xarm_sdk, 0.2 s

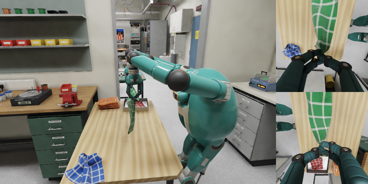R 484 -143 342, 0 1 -100, 100 1 0, 0, tips 0 -2 141, 12 6 145, -12 6 144. L 483 119 338, -1 0 -100, -100 -1 1, 0, tips 0 0 140, 12 -8 145, -12 1 142. Base. Camera 557 980 668, -10 -94 -32, -99 11 -2
right.set_servo_cartesian([483.6, -143.2, 341.8, -179.9, -0.3, 90.5])
right.set_gripper_position(0)
right.move_thumb(0.0, -1.9, 140.8)
right.move_index(11.5, 6.1, 145.1)
right.move_middle(-11.5, 5.7, 144.4)
left.set_servo_cartesian([482.5, 119.3, 338.3, 179.4, -0.3, -89.7])
left.set_gripper_position(0)
left.move_thumb(0.0, 0.3, 140.0)
left.move_index(11.5, -8.2, 145.2)
left.move_middle(-11.5, 1.3, 141.7)
base.move(0.0, 0.0, 0.0)

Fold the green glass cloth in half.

right.set_servo_cartesian([479.0, -143.8, 344.3, -180.0, -0.3, 90.5])
right.move_thumb(0.0, 18.2, 127.6)
right.move_index(11.5, -13.8, 134.1)
right.move_middle(-11.5, -13.2, 134.4)
left.set_servo_cartesian([477.9, 118.5, 340.9, 179.7, -0.3, -89.7])
left.move_thumb(0.0, -17.0, 128.4)
left.move_index(11.5, 13.6, 133.5)
left.move_middle(-11.5, 13.6, 134.7)
base.move(-38.5, -11.8, 0.1)
